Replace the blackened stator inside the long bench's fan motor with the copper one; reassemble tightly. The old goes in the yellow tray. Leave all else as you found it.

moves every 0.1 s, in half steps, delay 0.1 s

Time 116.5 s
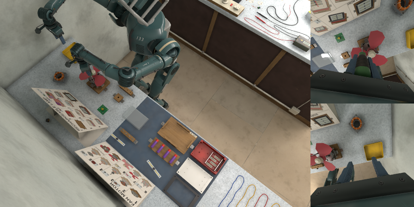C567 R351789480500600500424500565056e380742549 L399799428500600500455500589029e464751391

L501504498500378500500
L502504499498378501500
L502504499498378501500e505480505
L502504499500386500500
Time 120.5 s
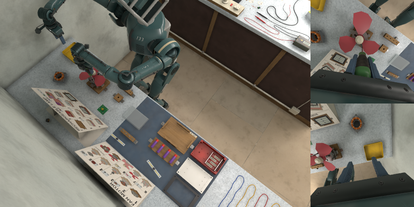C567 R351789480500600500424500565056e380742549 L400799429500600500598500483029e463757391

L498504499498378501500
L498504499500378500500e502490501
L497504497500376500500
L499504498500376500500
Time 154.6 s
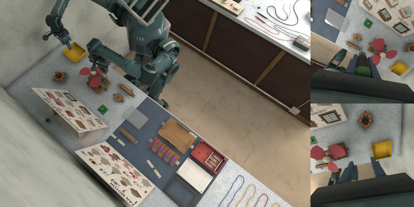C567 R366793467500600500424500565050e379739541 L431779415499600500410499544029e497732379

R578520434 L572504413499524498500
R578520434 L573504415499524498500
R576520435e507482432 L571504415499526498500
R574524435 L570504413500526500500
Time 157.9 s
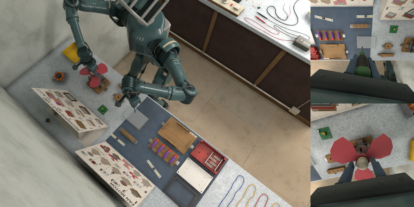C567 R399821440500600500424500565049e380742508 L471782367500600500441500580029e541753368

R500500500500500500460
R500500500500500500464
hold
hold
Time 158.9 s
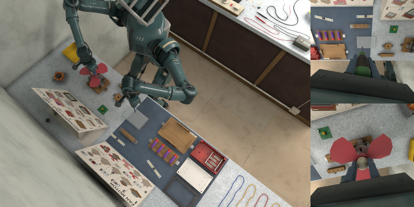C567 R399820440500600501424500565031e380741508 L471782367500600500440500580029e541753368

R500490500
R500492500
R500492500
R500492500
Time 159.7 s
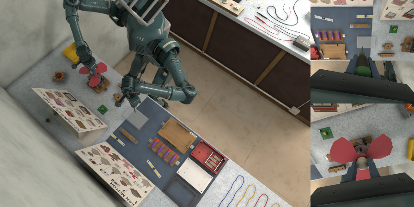C567 R399818440500600501424500565031e380740509 L471782367500600500441500580029e541753368

R501494502
hold
R500494500
hold
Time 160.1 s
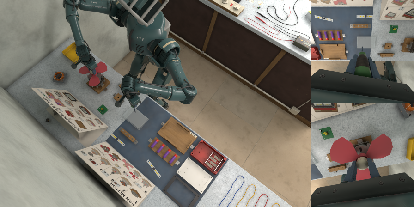C567 R399817440500600501424500565031e381740509 L471782367500600500441500580029e541754368

hold
hold
R501468502
R504440499
R519428485
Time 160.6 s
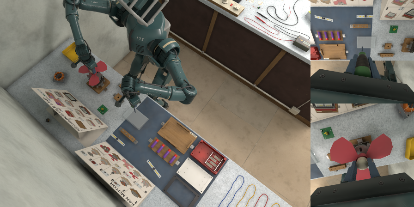C567 R399811440500600501424500565031e382737510 L471782367500600500441500580029e541754368

R538438471
R564460450
R583484437
R591498431e549490417
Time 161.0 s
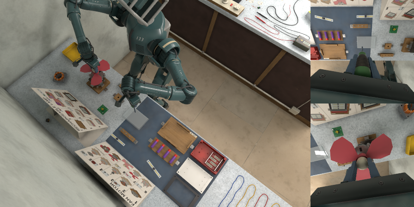C567 R411803430500600501424499565031e388733500 L471782367500600500441500580029e541753368

R591500431e553492418
R590506433e554502422
R585516437e553512426
R564534450e542520439 L500500500
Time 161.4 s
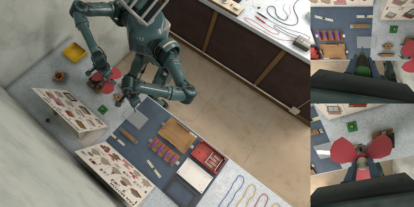C567 R430805416500600501424499565031e400734482 L471782367500600500440500580029e541754368

R541548467e526524456
R521558484e513526470
R511562493
R506558498
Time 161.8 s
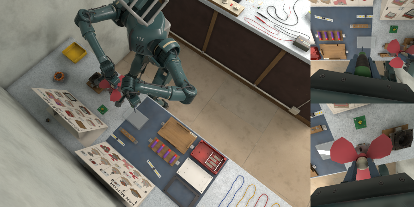C567 R436817411500600501424500565031e404740475 L471782367500600500441500580029e541754368

R502550499
R500528500
hold
R498496501
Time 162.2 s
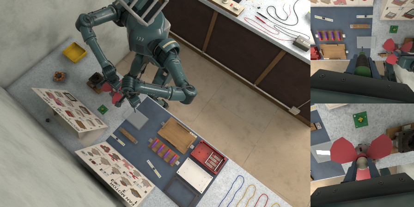C567 R437825411500600501424500565031e403743473 L471782367500600500441500580029e541753368

hold
hold
hold
R500502500
R500506500
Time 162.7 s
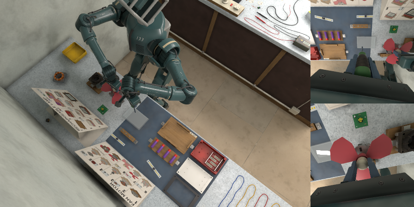C567 R436825411500600501424500565031e403743473 L471782367500600500441500580029e541753368

R502510499
R502508499
R500504500
hold
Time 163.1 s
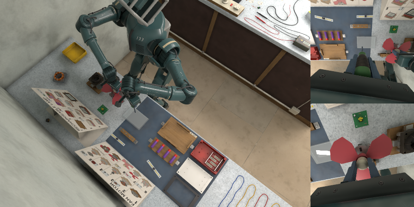C567 R437828411500600501424500565031e403744472 L471782367500600500441500580029e541753368

hold
hold
R501504502
R501510502
R501508502
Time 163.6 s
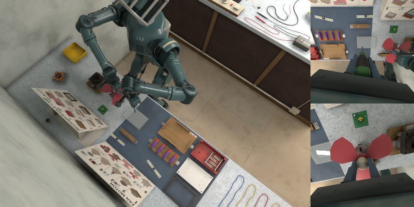C567 R436829411500600501424500565031e403745472 L471782367500600500441500580029e541753368

hold
hold
R500506500500500500540
R500506500500500500540
R500506500500500500540
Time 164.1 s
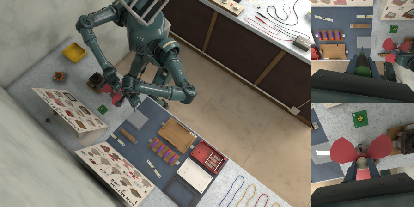C567 R436829411500600501424500565037e403745472 L471782367500600500441500580029e541753368

R500500500500500500540
R502500499500500500540
R502500499500500500534
R500500500
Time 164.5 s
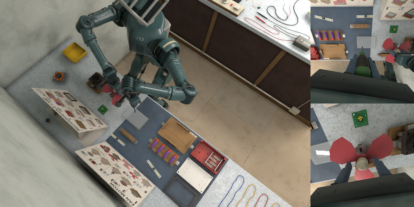C567 R437830411500600501424500565073e403745471 L471782367500600500440500580029e541753368

hold
hold
hold
R500486500
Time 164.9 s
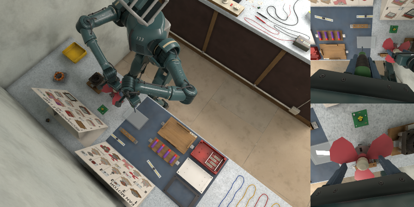C567 R437830411500600501424500565094e403745472 L471782367500600500440500580029e541753368

R500460500
R485450512
R457458532
R435476550
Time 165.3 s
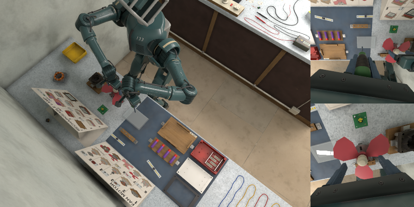C567 R434822413500600500424499565094e400741477 L471782367500600500441500580029e541753368

R421494560
R418512565
R418522565500500500500
R419530562e456504567
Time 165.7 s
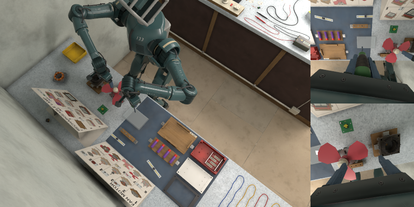C567 R418822426500600500424500565094e388740492 L471782367500600500441500580029e541754368

R421534562
R432532555
R445528543
R465518526
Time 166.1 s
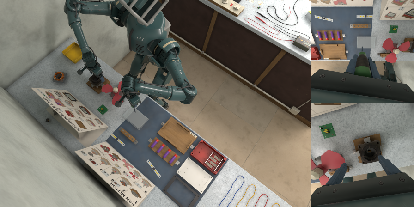C567 R402829438500600500424500565094e381742504 L471782367500600500440500580029e541753368

R486508510
R497500503
hold
hold
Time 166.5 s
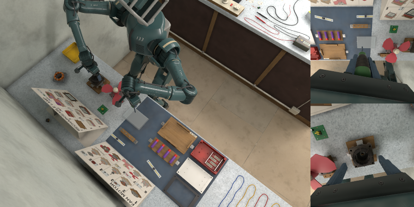C567 R399830440500600500424500565094e380743505 L471782367500600500440500580029e541753368

hold
R499516498
R500532500
R500542500
R502544499
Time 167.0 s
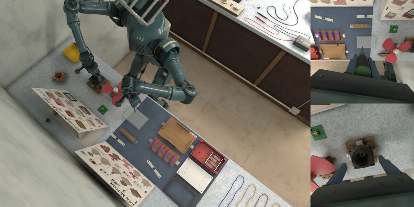C567 R399834440500600500424500565094e380746504 L471782367500600500441500580029e541753368

R500542500
R501534502
R500518500
hold
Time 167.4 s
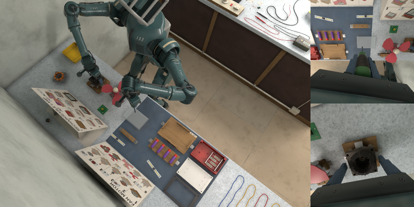C567 R399842440500600500424500565094e379749502 L471782367500600500441500580029e541753368

hold
hold
R500500500500500500460
R500500500500500500460
R500500500500500500460
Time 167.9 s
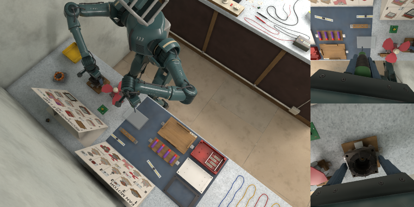C567 R399843440500600500424500565084e379749502 L471782367500600500441500580029e541753368

R500500500500500500460
R500500500500500500460
R500500500500500500490
R501484502500500500490
R497458505500500500490
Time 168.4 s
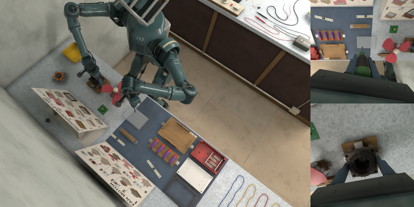C567 R399843440500600500424500565078e379749502 L471782367500600500440500580029e541753368

R483442521
R459446550e491468570
R441462575e484484595
R433478586e477514609
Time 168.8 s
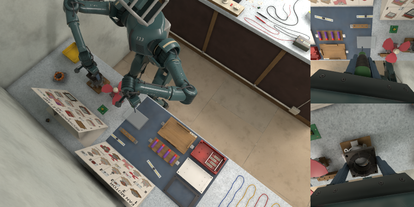C567 R393833448500600500424500565078e377744515 L471782367500600500440500580029e541753368

R432492588e479530611
R432496588e486542611
R432496588e495540609
R431496590e505544606
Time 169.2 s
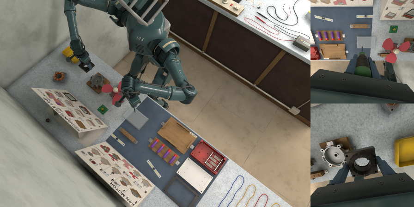C567 R379832466500600500424500565078e374752539 L471782367500600500441500580029e541753368

R430496589
R430496589
R432494588
R432494588e526536578
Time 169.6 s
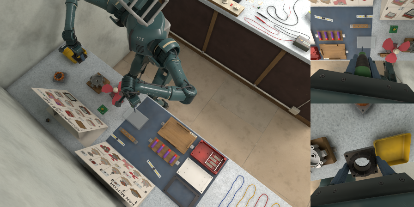C567 R364832485500600500424500565078e377759559 L471782367500600500441500580029e541754368

R432500586
R433512584
R449526565
R472538536
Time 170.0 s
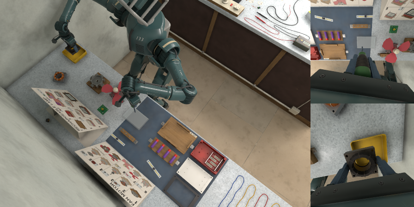C567 R350835503500600500424500565078e382766570 L471782367500600500441500580029e541753368

R491534513
R498516501
hold
hold
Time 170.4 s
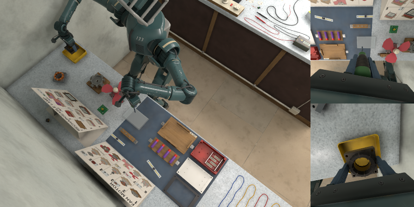C567 R347841506500600501424500565078e382767570 L471782367500600500440500580029e541753368

hold
R516496514
R532504527
R535520532
R527536526
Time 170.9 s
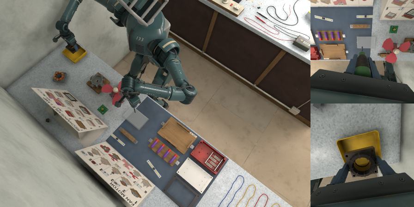C567 R351843510500600500424500565078e385770575 L471782367500600500441500580029e541753368

R514544515
R505540503
R503542503
R503530503
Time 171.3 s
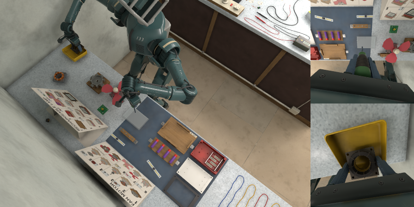C567 R354851512501600500424500565078e385771575 L471782367500600500440500580029e541753368

R502524506
R502524506500502500500
hold
hold
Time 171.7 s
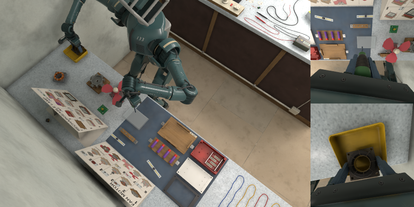C567 R354851512499600499424500565078e386771575 L471782367500600500441500580029e541753368

R501506504
R498492501
R487488489
R475486474
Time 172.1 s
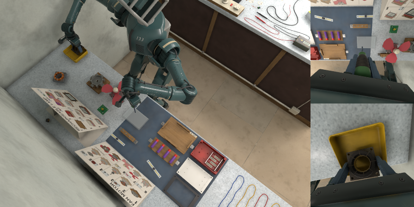C567 R353851512500600500424500565078e385771575 L471782367500600500441500580029e541754368

R470490464
R473496468
R485506483
R499510496
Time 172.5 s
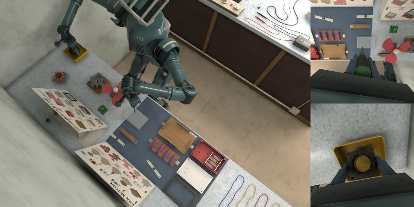C567 R348851505500600500424500565078e380770568 L471781367500600500441500580029e541753368

R508512508
R512518513
R515522517
R515528517
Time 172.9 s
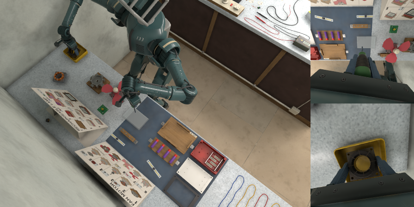C567 R348852506498600499424499565077e382771570 L471782367500600500441500580029e541753368

R511520512
R506518507
R503508503
hold
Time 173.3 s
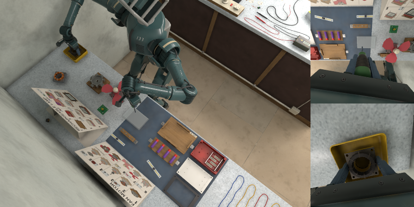C567 R350854508499600499424500565077e382771570 L471782367500600500441500580029e541753368

hold
R501508502501500498510
hold
hold
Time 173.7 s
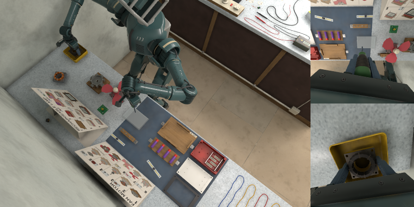C567 R350854508499600499424500565084e382771570 L471782367500600500440500580029e541753368

hold
R502496501
R499476498
R496454491500498500500
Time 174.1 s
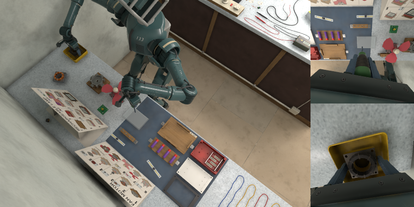C567 R350854508500600500424500565088e382771570 L471782367500600500440500580029e541753368

R487448464500488500500
R475456436500478500500
R465470414500472500500e460474417
R461486407500470500500
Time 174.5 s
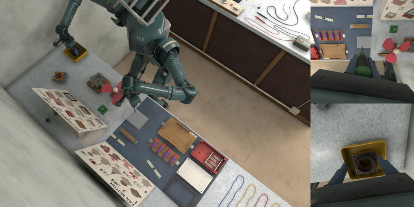C567 R346844498500600500418500557088e377767561 L471782367500600500441500580029e541753368

R460490403500470500500
R462492400500470500500
R462492400501468502500
R460494403501468502500
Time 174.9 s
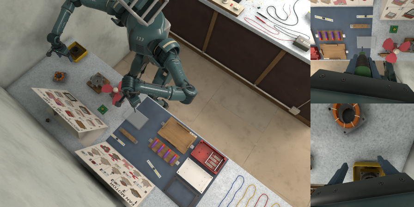C567 R338842478501600500407500537088e371766538 L471781367500600500441500580029e541754368

R461492405498470501500
R462492409498472501500
R468494426501476502500
R478496446501482502500
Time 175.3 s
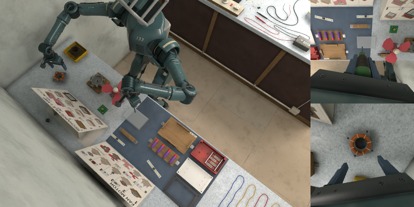C567 R330841458501600500401501516088e371770516 L471782367500600500441500580029e541754368

R489498472
R494498491498498501500
hold
hold
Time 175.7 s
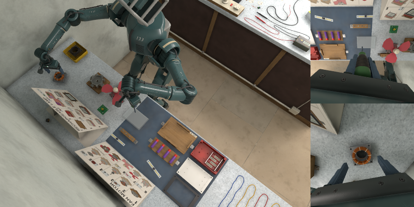C567 R327840452500600500400500510088e372771511 L471782367500600500441500580029e541754368

R500502500
hold
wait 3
R500520500500500500506
R502538499500502500500
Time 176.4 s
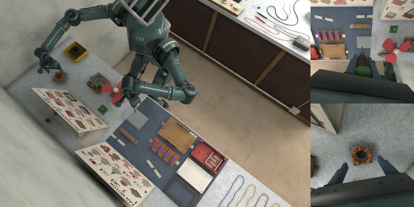C567 R327841452500600500401500510088e372771511 L471782367500600500441500580029e541754368

R504550499
R501552498500504500500
R501548498
R501540498501502502500
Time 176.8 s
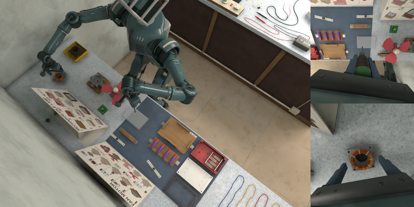C567 R328851452500600500401500512094e373777509 L471782367500600500440500580029e541754368

R501522498
R502508499
R500500500
hold
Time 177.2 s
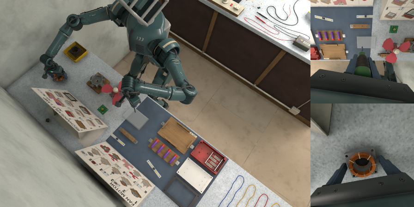C567 R328855452500600500401499513094e373779508 L471782367500600500441500580029e541754368

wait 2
R500498500
hold
R498498501
hold
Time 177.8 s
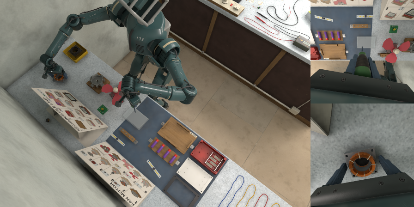C567 R328855452499600500401499513094e373778509 L471782367500600500441500580029e541754368

hold
hold
R502500499500500500460
R502500499500500500460
R500500500500500500460
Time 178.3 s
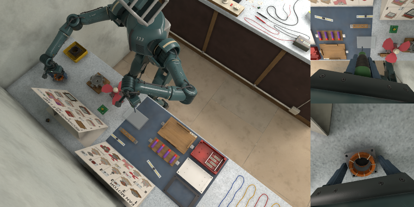C567 R328855452500600500401500513083e373778509 L471782367500600500441500580029e541754368

R498500501500500500460
R498500501500500500490
R498500501500500500490
R498486501500500500490
R498460501
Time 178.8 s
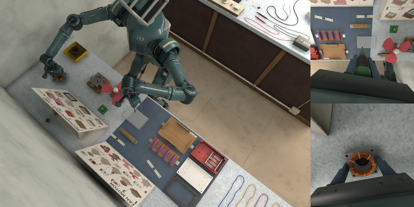C567 R328855452500600501401500512078e373778509 L471782367500600500441500580029e541754368

R500426500
R504394499e496440516
R524396496500506500500e497436519
R555422490500514500500
